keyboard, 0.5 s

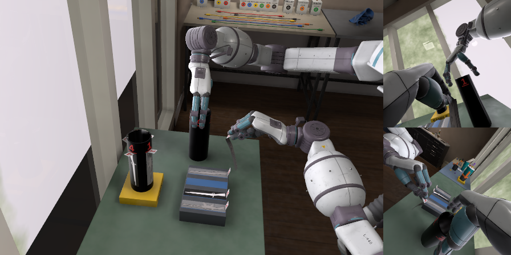R 58 651 1013, 1 100 1, -13 1 -99, 112, tips 22 -8 153, 30 124 155, 6 124 154. L 167 680 930, -76 61 23, 64 77 5, 0, tips 20 -50 153, 25 -66 155, 9 -56 79. Camera 846, 2 58 82, 100 -4 0

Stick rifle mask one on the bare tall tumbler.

L> d5 f9 w6 i5 q9 j20 thumb 1 -1 -1
